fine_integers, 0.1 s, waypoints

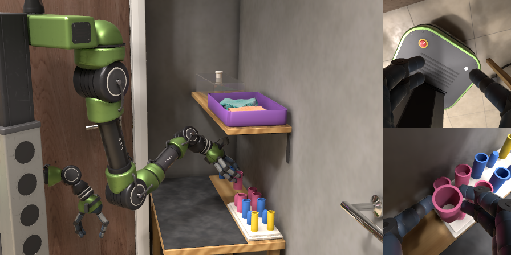R 604 -356 870, 17 -77 -61, -97 -22 2, 27, tips 0 -22 145, 12 22 146, -12 23 147. L 258 60 645, 0 0 -100, 45 -89 0, 56, tips 0 37 145, 12 -36 147, -12 -36 146. Base. Camera -873 -1267 1480, 77 59 -24, 61 -80 0
60424,-35632,86950,18859,-14924,9129,2725,0,-2224,14509,1152,2157,14626,-1152,2266,14690,25787,6035,64469,-30556,-7295,-39,5562,0,3684,14533,1152,-3586,14675,-1152,-3589,14635,0,0,0

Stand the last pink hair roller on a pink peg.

58798,-36727,86701,17927,-15668,8659,1250,0,-1411,14282,1151,1488,14438,-1151,1492,14501,25836,6014,64452,-30610,-7372,-3,5559,0,3680,14535,1151,-3640,14678,-1152,-3624,14640,12,-14,-1
